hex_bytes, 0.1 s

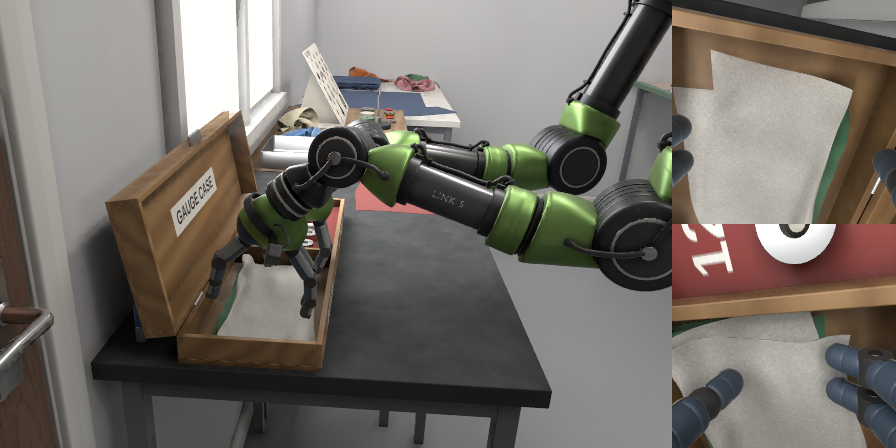R -66 430 907, -23 97 -9, 97 22 -12, 50, tips 0 -34 145, 12 33 147, -12 33 146. L -92 393 724, -17 98 11, -99 -16 -4, 112, tips 0 65 146, 12 -64 147, -12 -64 146. Base. Camera 464, 1 36 93, 100 -3 0

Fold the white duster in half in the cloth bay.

80080080080080080098E8008008008008008008008008008027F48158008008001CD800800800800800800800800800800800800
